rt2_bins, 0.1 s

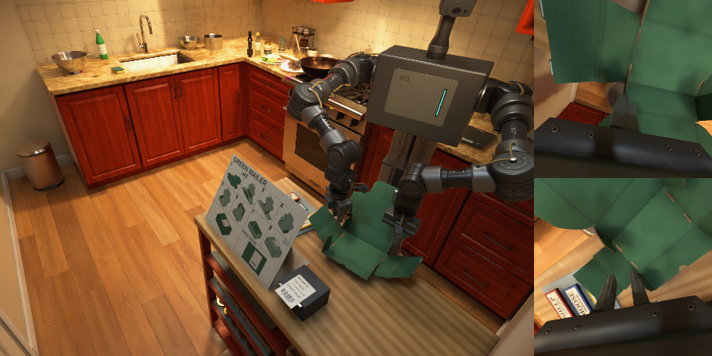R 488 -82 129, -20 3 -98, 58 81 -9, 24. L 419 118 84, -10 0 -100, -10 -99 1, 0. Base. Camera 1359 215 924, -66 -47 -58, -59 81 3

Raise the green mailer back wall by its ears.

0 134 128 127 121 129 100 200 131 127 128 128 128 128 255 128 128 128
